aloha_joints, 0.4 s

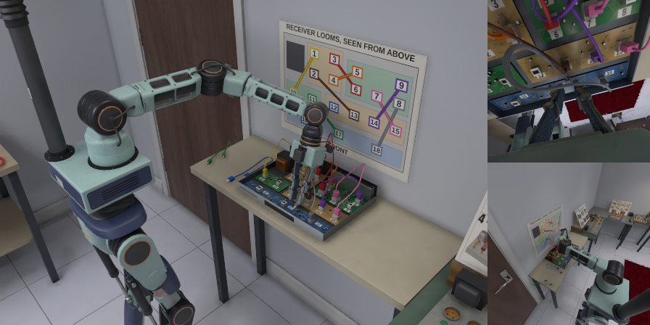R joints 1 88 -71 65 -117 -81 -60, 476 -332 59, -32 -1 -95, -1 -100 2, 24. Torso joints 445. Base. Camera -412 -1170 991, 52 65 -55, 75 -66 -6
[0.016, 1.543, -1.238, 1.138, -2.044, -1.420, -1.050, 0.17, 0.445, 0.000, 0.000, 0.000]

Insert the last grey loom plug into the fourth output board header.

[0.085, 1.605, -1.254, 0.930, -2.113, -1.540, -0.931, 0.17, 0.445, 0.000, 0.000, 0.000]
